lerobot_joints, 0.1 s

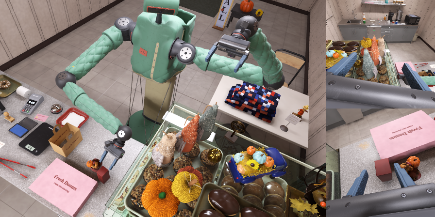R joints 75 13 -94 94 -154 87 96, 846 134 163, 73 -12 -67, -16 -99 0, 63. L joints 36 93 21 125 -89 74 23, 522 499 840, 93 -13 -35, -19 -97 -16, 110. Torso joints 767. Camera 1230 536 1313, -62 -21 -76, -45 89 12
{"right_j1.pos": 75.0, "right_j2.pos": 13.4, "right_j3.pos": -94.5, "right_j4.pos": 94.5, "right_j5.pos": -153.6, "right_j6.pos": 86.7, "right_j7.pos": 96.3, "right_grip.pos": 57, "left_j1.pos": 36.1, "left_j2.pos": 93.0, "left_j3.pos": 20.7, "left_j4.pos": 125.1, "left_j5.pos": -89.4, "left_j6.pos": 73.9, "left_j7.pos": 22.8, "left_grip.pos": 100, "t1.pos": 767.0}

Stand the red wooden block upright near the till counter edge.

{"right_j1.pos": 75.2, "right_j2.pos": 12.9, "right_j3.pos": -98.3, "right_j4.pos": 91.6, "right_j5.pos": -153.8, "right_j6.pos": 82.8, "right_j7.pos": 98.7, "right_grip.pos": 57, "left_j1.pos": 36.0, "left_j2.pos": 93.1, "left_j3.pos": 20.7, "left_j4.pos": 125.0, "left_j5.pos": -89.4, "left_j6.pos": 73.8, "left_j7.pos": 22.8, "left_grip.pos": 100, "t1.pos": 766.4}
